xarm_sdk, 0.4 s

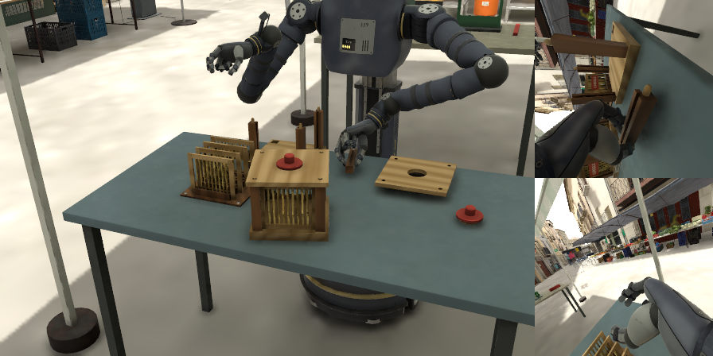R 557 -260 323, 86 18 -47, 31 -93 20, 42, tips 15 18 124, 24 75 125, 7 75 126, -10 40 66, -22 39 60. L 444 116 38, 68 18 -71, -27 96 -2, 20, tips 15 -28 124, 24 -63 126, 7 -63 125, -10 -40 59, -21 -40 53. Base. Camera 1951 721 783, -77 -46 -44, -50 87 -5
right.set_servo_cartesian([557.3, -259.7, 322.6, 157.1, -59.1, 38.3])
right.set_gripper_position(375)
right.move_thumb(15.1, 18.0, 124.0)
right.move_index(24.0, 75.3, 125.4)
right.move_middle(6.6, 75.3, 125.6)
right.move_ring(-10.0, 40.3, 65.9)
right.move_little(-21.6, 39.0, 59.7)
left.set_servo_cartesian([443.7, 115.6, 38.3, -178.5, 44.9, -163.2])
left.set_gripper_position(174)
left.move_thumb(15.1, -28.1, 124.3)
left.move_index(23.6, -62.7, 125.6)
left.move_middle(6.5, -62.9, 125.3)
left.move_ring(-9.7, -40.0, 58.7)
left.move_little(-21.4, -40.3, 53.4)
base.move(0.0, 0.0, 0.0)

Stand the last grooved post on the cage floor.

right.set_servo_cartesian([556.9, -260.2, 322.4, 157.1, -59.1, 38.2])
right.set_gripper_position(376)
right.move_middle(6.5, 75.0, 125.6)
right.move_ring(-10.1, 40.3, 65.2)
right.move_little(-20.6, 39.0, 59.1)
left.set_servo_cartesian([450.2, 91.4, 99.7, -168.3, 33.9, -148.6])
left.set_gripper_position(43)
left.move_thumb(16.4, -38.8, 121.3)
left.move_index(23.0, -57.8, 124.0)
left.move_middle(5.7, -57.8, 122.9)
left.move_ring(-9.7, -41.0, 56.7)
left.move_little(-21.6, -42.1, 51.2)
